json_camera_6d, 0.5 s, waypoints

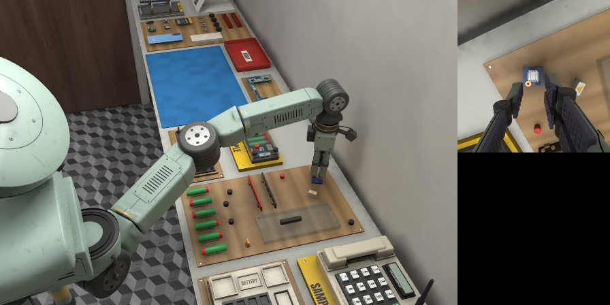R 263 39 1307, 0 75 67, -15 66 -74, 28. Base. Camera 1783, 0 -75 -67
{"arm": {"position": [0.263, 0.039, 1.307], "rotation": [0.988, 0.104, -0.110, -0.151, 0.658, -0.738], "gripper": 0.028}, "base": [0.000, 0.000, 0.000]}

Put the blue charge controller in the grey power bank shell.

{"arm": {"position": [0.264, 0.060, 1.328], "rotation": [0.989, 0.099, -0.109, -0.148, 0.660, -0.737], "gripper": 0.028}, "base": [0.000, 0.000, 0.000]}
